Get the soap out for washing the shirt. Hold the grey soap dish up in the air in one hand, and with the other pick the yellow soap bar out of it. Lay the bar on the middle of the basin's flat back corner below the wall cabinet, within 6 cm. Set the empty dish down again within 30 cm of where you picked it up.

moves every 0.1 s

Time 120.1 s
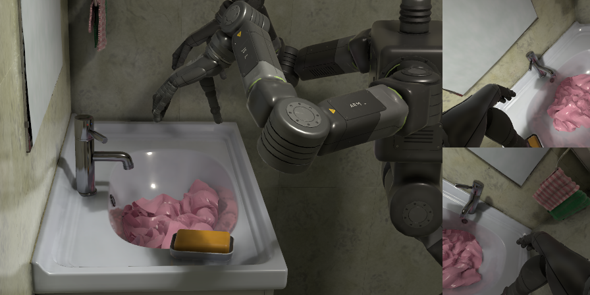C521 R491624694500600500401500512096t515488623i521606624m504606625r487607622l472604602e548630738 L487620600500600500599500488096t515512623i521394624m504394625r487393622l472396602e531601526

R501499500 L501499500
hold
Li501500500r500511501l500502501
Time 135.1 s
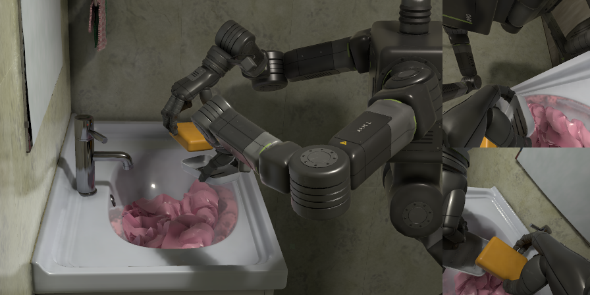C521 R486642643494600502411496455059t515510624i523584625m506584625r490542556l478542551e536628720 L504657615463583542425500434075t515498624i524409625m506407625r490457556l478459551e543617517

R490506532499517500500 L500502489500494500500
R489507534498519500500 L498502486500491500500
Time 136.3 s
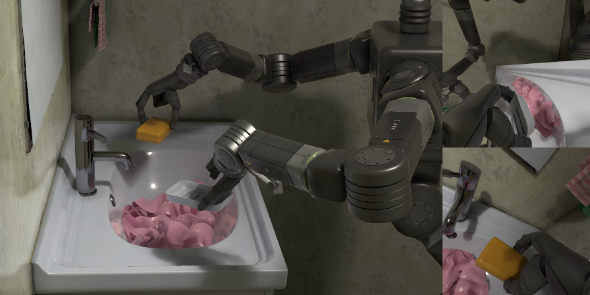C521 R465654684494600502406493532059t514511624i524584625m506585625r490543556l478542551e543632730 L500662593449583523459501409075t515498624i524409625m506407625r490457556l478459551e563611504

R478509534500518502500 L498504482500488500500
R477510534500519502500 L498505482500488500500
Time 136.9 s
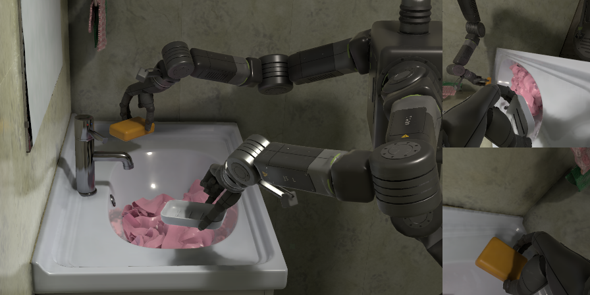C521 R450662704492600504426492566059t515510624i524584625m506584625r490543556l478542551e540632725 L499666581445583510482500402075t515498624i524409625m506407625r490457556l478459551e572606500

R480513528500514502500 L502508485500491500500
R485514523500510501500 L503509489500493500500
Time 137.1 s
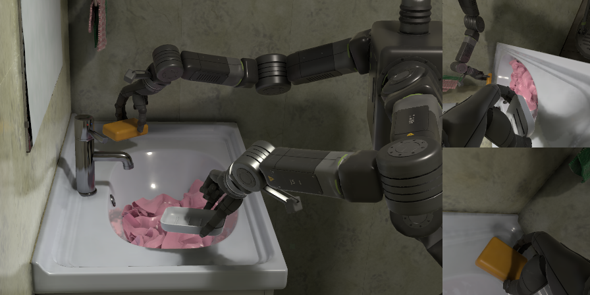C521 R445665710492600504433491574059t515510624i524584625m506584625r490543556l478542551e538631722 L499668578445583507489500401075t515498624i524409625m506407625r490457556l478459551e574605500

R489516518500507501500 L505511491500495500500
R493516512 L506511495500497500500
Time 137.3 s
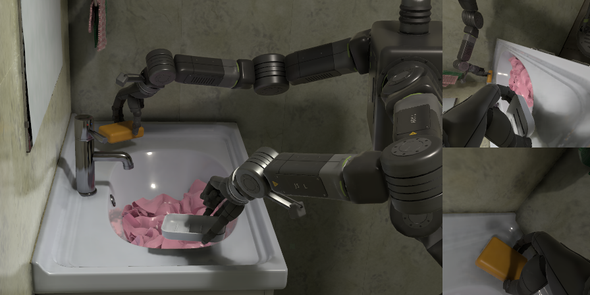C521 R443668714492600505437491577059t515510624i524584625m506584625r490543556l478542551e537631720 L500670575445583505493500400075t515498624i524409625m506407625r490457556l478459551e576604499

R496516509e499500497 L507509498
R498514507 L507509500
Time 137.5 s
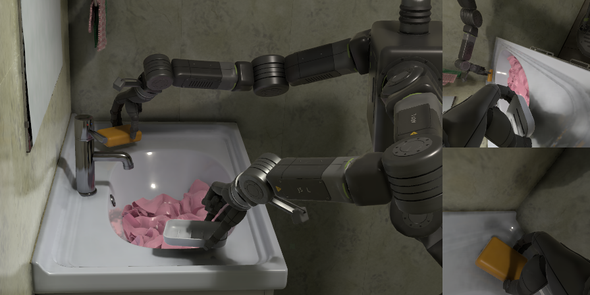C521 R441672715492600505438491578059t515510624i524584625m506584625r490543556l478542551e537631719 L501673575444583504494501400075t515498624i524409625m506407625r490457556l478459551e576604499

R499511506t503527496i499486499m499486498 L507509501
R500507503t501509500i500495500m500495500 L507510501
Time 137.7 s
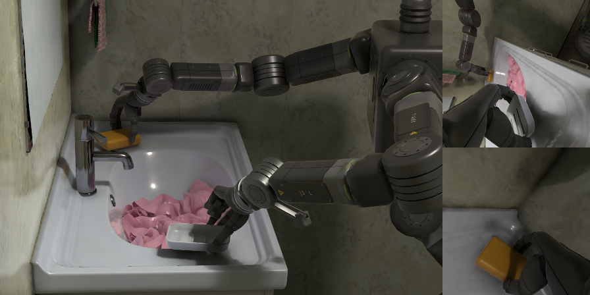C521 R441675717492600505438491578059t515510624i524584625m506584625r490543556l478542551e537631719 L502675575444583504494501400075t515498624i524409625m506407625r490457556l478459551e576604499

R500503501t500499500i500501500m500501500 L507509500
Ri500501500m500501500 L506507500
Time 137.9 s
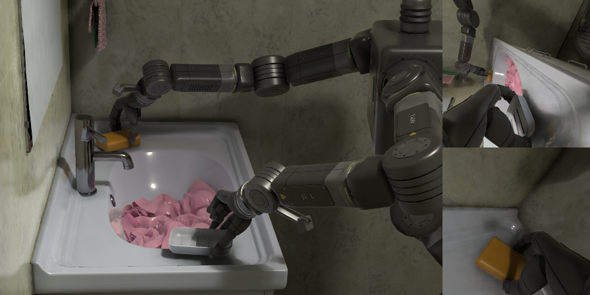C521 R441675717492600505438491578061t515509625i524585626m506585626r490543556l478542551e537631718 L503677575445583504494501400075t515498624i524409625m506407625r490457556l478459551e577604499

Rt500499500i500502500m500502500 L503504500
Rt500498500i500502500m500502500 L502501501499500500500
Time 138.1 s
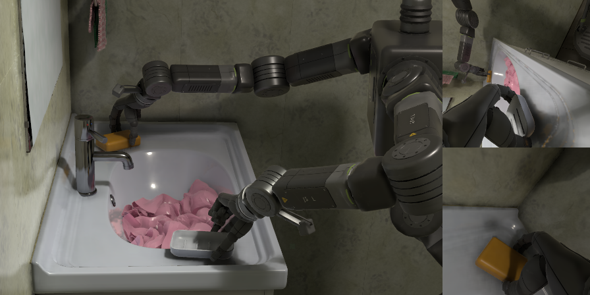C521 R441676717492600505438491578064t515508624i524587626m506587626r490543556l478542551e537631718 L504678574445583504494501400075t515498624i524409625m506407625r490457556l478459551e577605499

Rt500494500i500505500m500505500r500499501l500499501
Ri500506500m500505500r500499504
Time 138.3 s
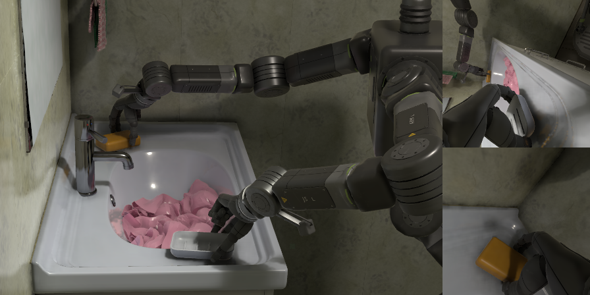C521 R441676717492600505438491578068t515506625i524589626m506589626r490542556l478541551e537631718 L504678574445583503494500400075t515498624i524409625m506407625r490457556l478459551e577605499

Rt500497500i500503500m500502500l500498505
Ri500499500m500499500r500499507l500499504
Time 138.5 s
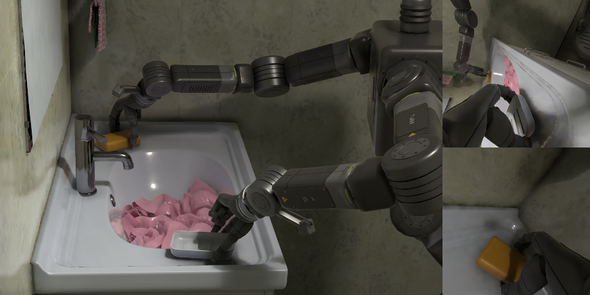C521 R441676717492600505438491578074t515503625i524592626m506592626r490542559l478540553e537632718 L504678574445583503494500400075t515498624i524409625m506407625r490457556l478459551e577605499

R501496501t500493500i500505500m500506500l501498504 L501500501t501486501i500506501m499508500
R501491500t500492500i500507500m500507500r500499504l501499503 L501501501t500499500i500501500m500501500
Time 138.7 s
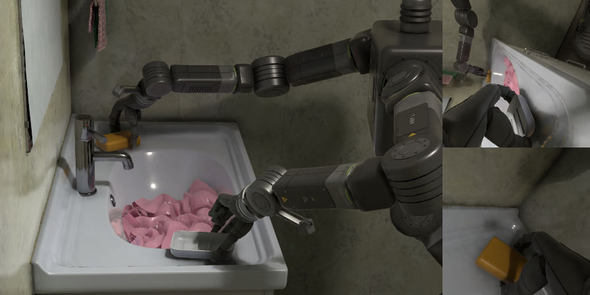C521 R441676717492600505438491578077t515501625i524593626m506592626r490541564l478539556e537631718 L504678574445583503494500400076t516498624i524408625m506407625r490457556l478459551e576605499

R502483500 L501501501t500501500i500499500m500499500
R504475500r500500501l500500502 Lt500501500i500498500m500498500
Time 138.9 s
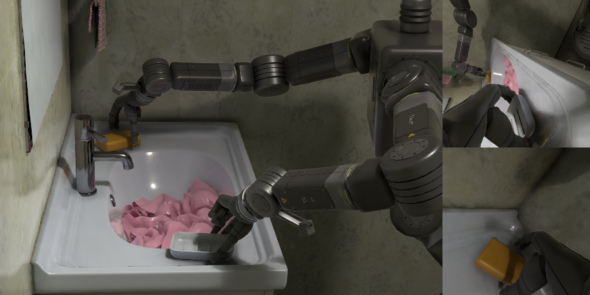C521 R441673717492600505438491578088t515495625i524598626m506597626r490540565l479538558e537631719 L504679574445583503494500400079t515501624i524407625m506406625r490457556l478459551e576605499

R510468500 Lt500501500i500498500m500498500
R521465498t500501500 Lt500501500i500497500m500497500
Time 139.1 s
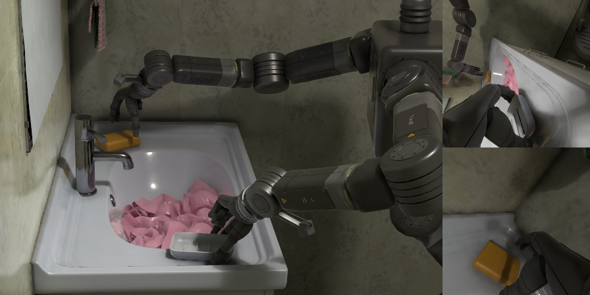C521 R442667716491600505438491578089t515495625i524599626m506598626r490540565l479538559e537629721 L504679574445583503494500400081t516501624i524406625m506405625r490457556l478459551e576605499

R529467495l500501501 Lt500506500i500494500m500495500r500501502l500501503
R530472495 Lt500505500i500495500m500496500r500502506
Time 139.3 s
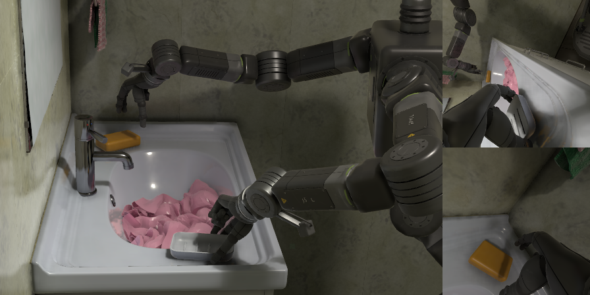C521 R448660716491599505438490578088t515495625i524599626m506598626r490540566l478539559e540630725 L504679575445583503494500400086t515503624i524403625m506402625r490458557l478459552e576605499

R525478496e508497516 L501497500i500497500r500501505l501502506
R518485498 L500494500t500506499i500495499m500493500
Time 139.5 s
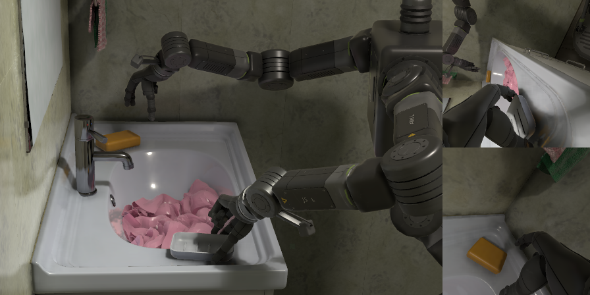C521 R453655715491599505438490578088t515496625i524599626m506598626r490540566l478539560e541629729 L504679575445583503494500400091t515506624i524400625m506400625r490459561l478460555e576605499

R511491499 L498487501i500495499r500500502l500500503
L496480502i500496499r500500502l500500502
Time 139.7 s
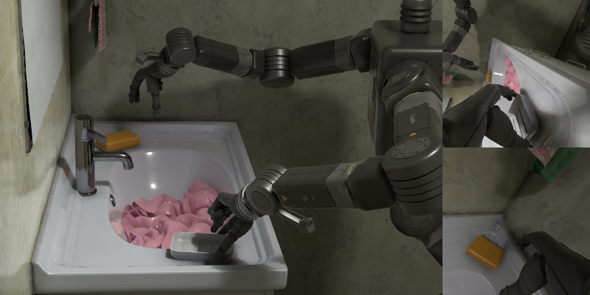C521 R455653714491599505438490578088t515496625i524599626m506598626r490540566l478539560e542629730 L504677574445583503494500400096t515511623i524396625m506395625r490459562l478461557e577604499

L493473502r500500502
L490467501r500500502
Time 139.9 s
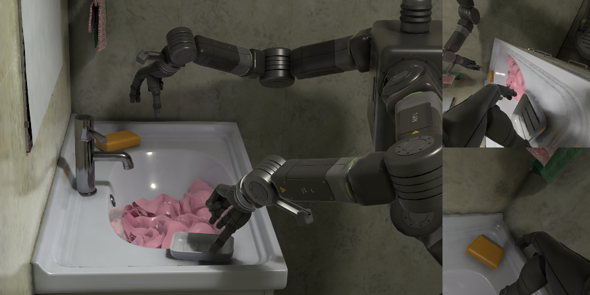C521 R456653714491600505438491578088t515496625i524599626m506598626r490540566l478539560e542629731 L502672575444583503494500400096t515512623i524395624m506394625r490459564l478461558e577603499

L489467501l501500501
L489469502
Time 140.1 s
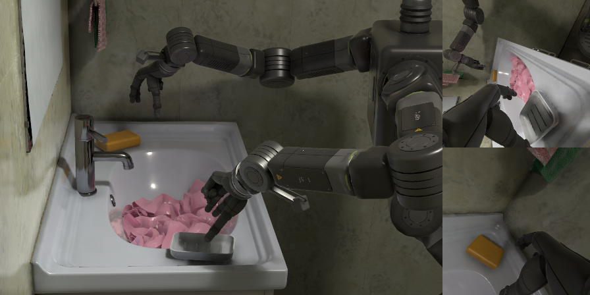C521 R456653714492600505438491578088t515496625i524599626m506598626r490540566l478539560e542629731 L500665575445583503494500400096t515512623i524395624m506394625r490459565l478461559e577603499

L490476502r500501501
L494484501
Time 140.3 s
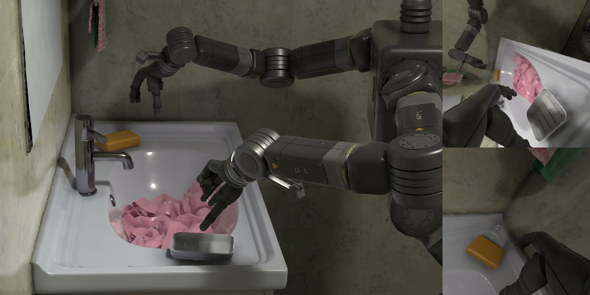C521 R456653714492600505438491578088t515496625i524599626m506598626r490540566l478539560e542629730 L497660575445583503494500400096t515512623i524395624m506394625r490459565l479461559e576603499

L497491501r500501501
hold
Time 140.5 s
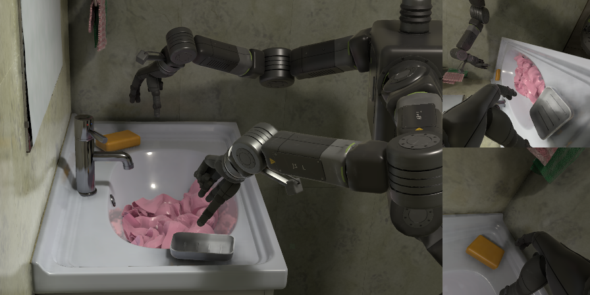C521 R455653714492600505438491578088t515496625i524599626m506598626r490540566l478539560e542629730 L496658575445583503494500400096t515512623i524395624m506394625r490460566l479461559e576603499

L501498501
hold
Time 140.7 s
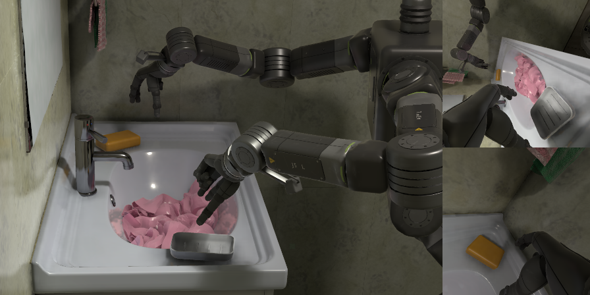C521 R455653714492600505438491578088t515496625i524599626m506598626r490540566l478539560e542629730 L496658575445583503494500400096t515512623i524395624m506394625r490460566l479461559e576603499

hold
hold
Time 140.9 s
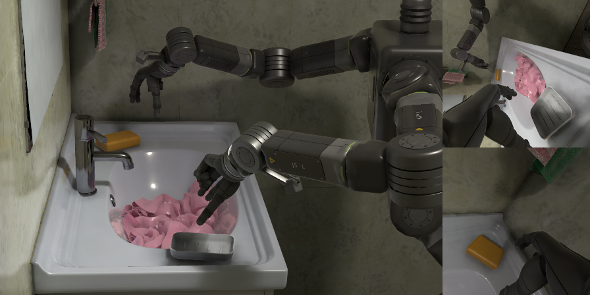C521 R455653714492600505438491578088t515496625i524599626m506598626r490540566l478539560e542629730 L496658575445583503494500400096t515512623i524395624m506394625r490460566l479461559e576603499

hold
hold
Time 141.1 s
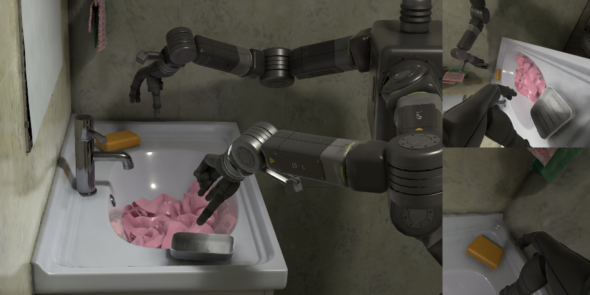C521 R455653714492600505438491578088t515496625i524599626m506598626r490540566l478539560e542629730 L496658575445583503494500400096t515512623i524395624m506394625r490460566l479461559e576603499

hold
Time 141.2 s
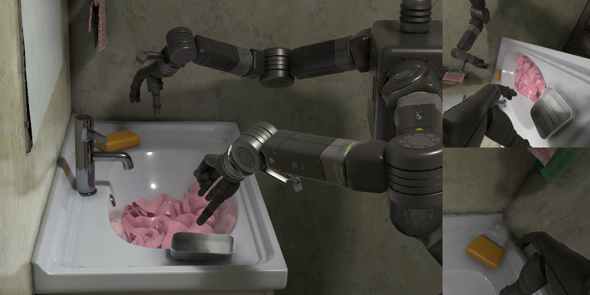C521 R455653714492600505438491578088t515496625i524599626m506598626r490540566l478539560e542629730 L496658575445583503494500400096t515512623i524395624m506394625r490460566l479461559e576603499

hold
L501498501
hold
hold
hold
L501499501
done
